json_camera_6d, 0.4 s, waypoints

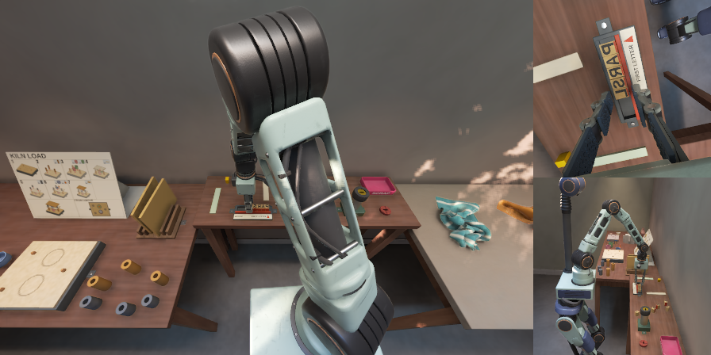R -70 109 727, -1 68 73, -1 73 -68, 34. Base. Camera 659, 0 -68 -73
{"arm": {"position": [-0.070, 0.109, 0.727], "rotation": [1.000, 0.009, 0.000, -0.006, 0.732, -0.681], "gripper": 0.034}, "base": [0.000, 0.000, 0.000]}

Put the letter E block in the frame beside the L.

{"arm": {"position": [-0.041, 0.084, 0.710], "rotation": [0.968, -0.184, 0.169, 0.250, 0.710, -0.659], "gripper": 0.034}, "base": [0.000, 0.000, 0.000]}
